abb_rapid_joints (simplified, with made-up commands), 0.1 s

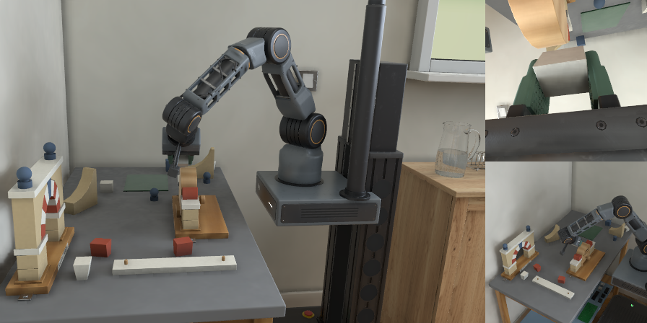R joints -36 31 95 -34 86 -39, 448 154 200, -2 -71 -71, 100 -3 1, 40. Torso joints 466. Base. Camera 504 1375 510, -18 -95 -25, -98 17 5
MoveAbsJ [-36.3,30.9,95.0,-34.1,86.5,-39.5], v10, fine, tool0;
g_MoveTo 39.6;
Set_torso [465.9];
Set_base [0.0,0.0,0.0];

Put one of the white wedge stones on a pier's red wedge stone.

MoveAbsJ [-40.8,34.3,97.0,-36.0,88.4,-34.5], v300, fine, tool0;
g_MoveTo 29.6;
